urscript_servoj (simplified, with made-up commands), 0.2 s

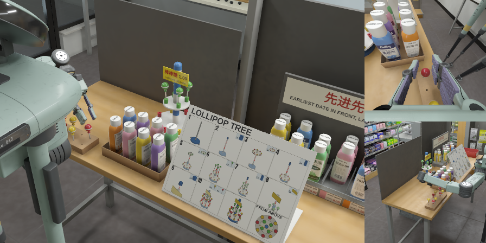R joints -88 92 88 99 33 100 90, 557 139 123, -31 -75 -58, -94 33 7, 31. Torso joints 619. Base. Camera -383 -745 946, 74 39 -55, 49 -87 4
servoj([-1.5357, 1.6117, 1.5345, 1.7268, 0.5795, 1.7488, 1.5747])
rq_move(188)
set_torso([0.619])
set_base([0.000, 0.000, 0.0000])

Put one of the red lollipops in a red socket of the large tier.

servoj([-1.5398, 1.5927, 1.5458, 1.7313, 0.6037, 1.7456, 1.5812])
set_base([0.000, 0.000, -0.0001])
